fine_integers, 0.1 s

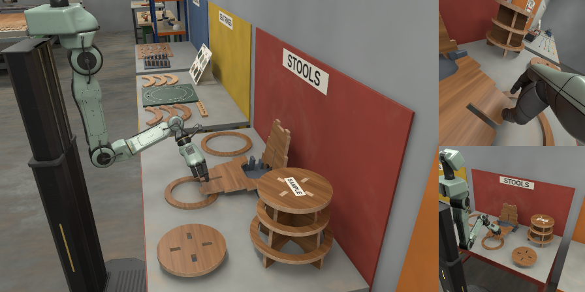R 501 11 98, 26 4 -96, 28 -96 3, 28, tips 19 24 148, 20 88 150, 8 53 89, -13 48 80. Base. Camera 483 -1381 976, 6 88 -46, 100 -8 -2
50055,1133,9830,-30765,-4472,-4230,2769,1937,2363,14847,1992,8833,14984,780,5250,8948,-1349,4812,7957,0,0,0

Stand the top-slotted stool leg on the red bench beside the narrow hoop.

48378,481,8131,-30843,-3015,-4261,2798,1968,2291,14879,1933,8883,14988,785,5207,8917,-1349,4814,7922,0,0,0
